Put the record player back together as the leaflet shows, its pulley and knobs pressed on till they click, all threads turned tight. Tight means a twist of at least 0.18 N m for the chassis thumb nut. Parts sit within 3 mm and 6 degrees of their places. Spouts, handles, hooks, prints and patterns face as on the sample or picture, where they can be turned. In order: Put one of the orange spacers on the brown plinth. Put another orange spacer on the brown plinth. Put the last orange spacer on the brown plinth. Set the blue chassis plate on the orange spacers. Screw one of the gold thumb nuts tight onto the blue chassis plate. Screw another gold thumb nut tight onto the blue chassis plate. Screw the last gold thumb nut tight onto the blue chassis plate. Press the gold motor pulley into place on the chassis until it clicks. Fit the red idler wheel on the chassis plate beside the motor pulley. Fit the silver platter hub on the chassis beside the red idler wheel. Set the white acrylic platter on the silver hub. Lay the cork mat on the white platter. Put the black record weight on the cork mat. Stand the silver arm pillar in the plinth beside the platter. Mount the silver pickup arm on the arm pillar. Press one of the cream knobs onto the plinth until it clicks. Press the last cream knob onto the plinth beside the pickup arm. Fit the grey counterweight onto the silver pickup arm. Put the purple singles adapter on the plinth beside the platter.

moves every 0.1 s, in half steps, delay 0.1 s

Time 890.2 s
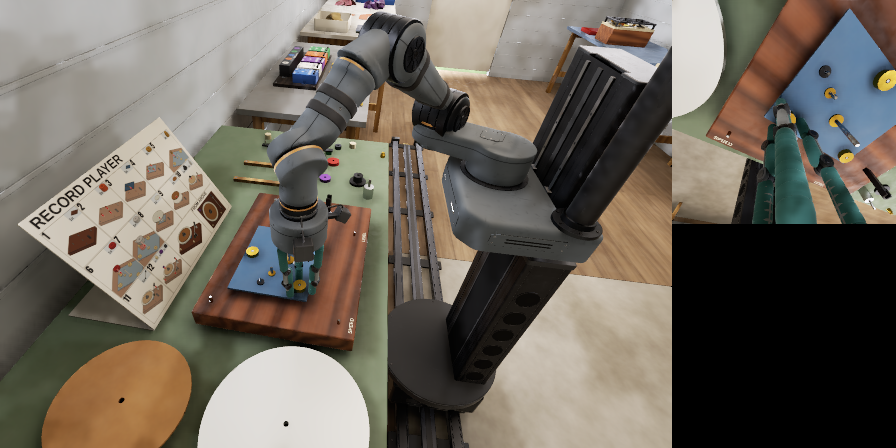C541 R490642363500600499401500514036e525537398

R500500500500388500500
R501500502500388500500
R499500498500388500500
R500500500500388500500
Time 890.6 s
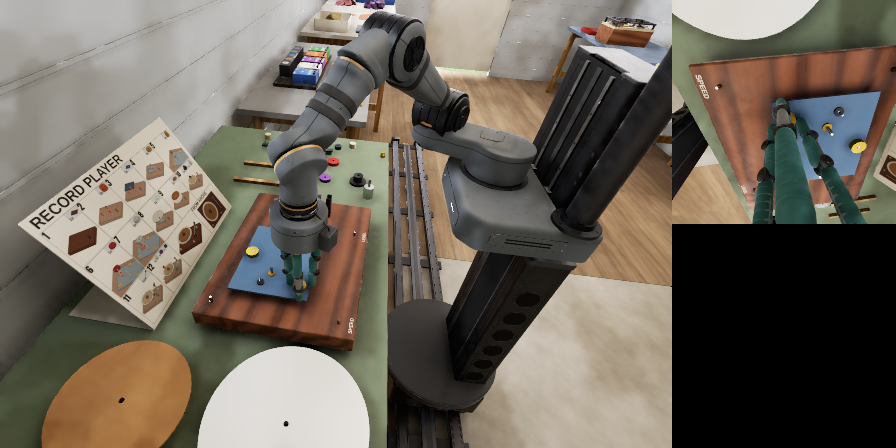C541 R490642363500600499423500436036e525537398

R500500500500388500500
R500500500500388500500
R500500500500396500481
R500500500500430500500
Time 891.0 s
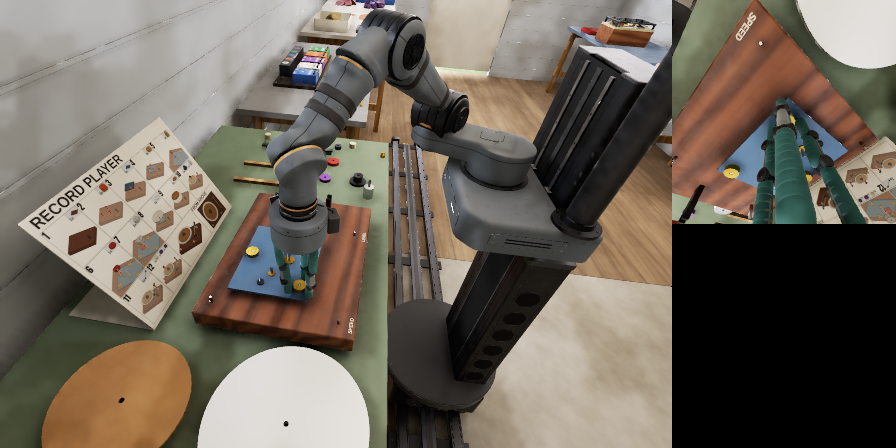C541 R490642363500600500494500400036e524536398

R500500500500470500500
R500500500
hold
R504500499500500500500
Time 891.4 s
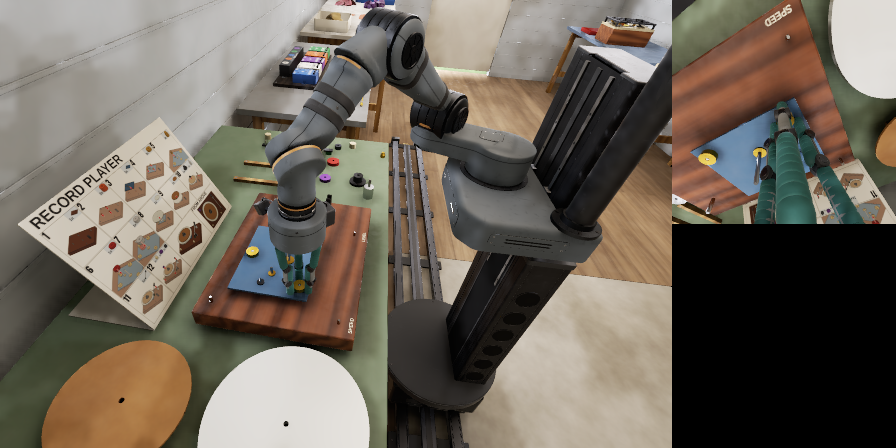C541 R489642363500600500507500400026e524536398

hold
hold
hold
R504500499500546500500
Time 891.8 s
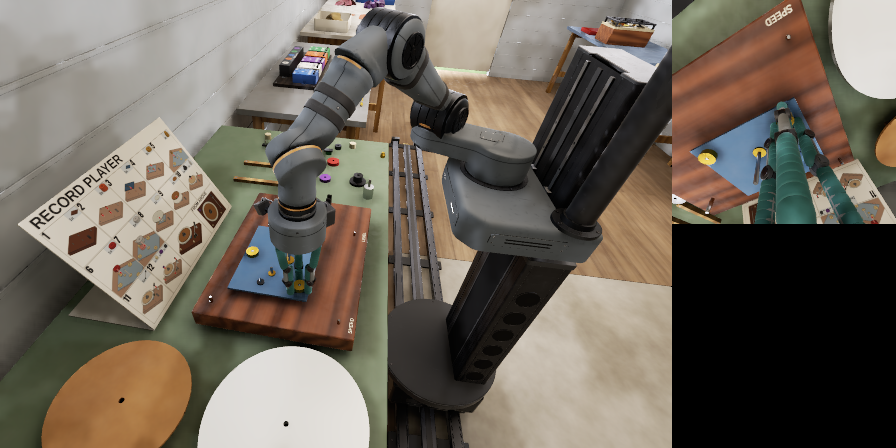C541 R489642363500600500508500400025e524536398

R504500499500590500500e503508503
R504500499500608500500
R506500498500608500500
R505500496500608500500
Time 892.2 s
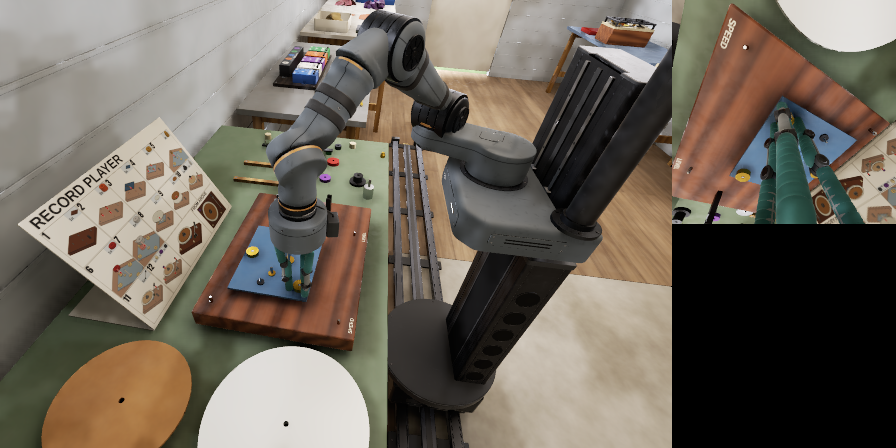C541 R489642363500600500441500419025e525537398

R505500496500608500500
R503500497500610500500
R503500497500608500500
R503500497500608500500
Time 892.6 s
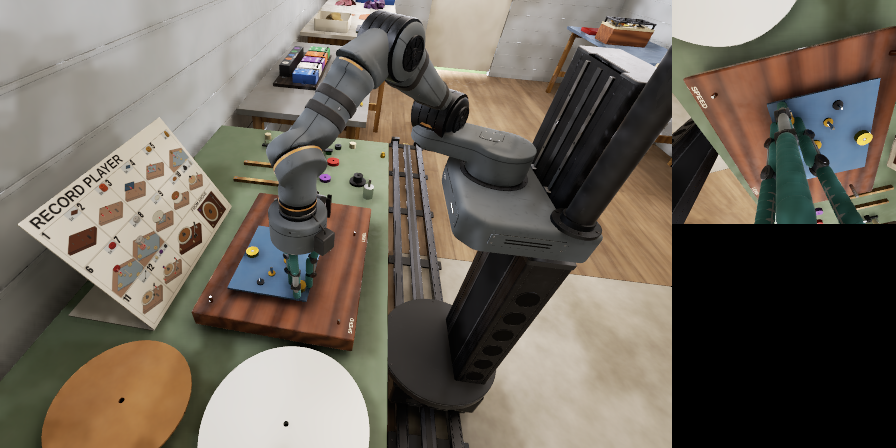C541 R489642363500600500401500485025e525537398

R503500497500608500500e503510503
R503500497500610500500
R503500497498610501500
R503500497498608501500
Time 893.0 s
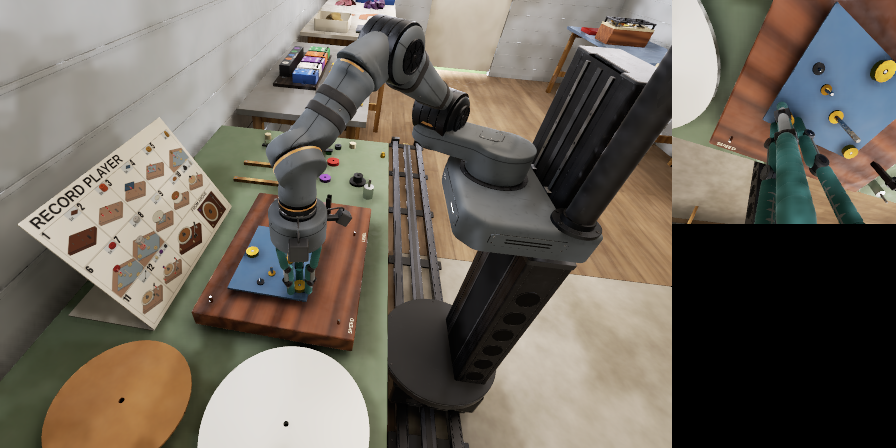C541 R489642363500600500420500560025e525538399

R503500497500608500500
R503500497500608500500
R503500497500608500500
R503500497500608500500
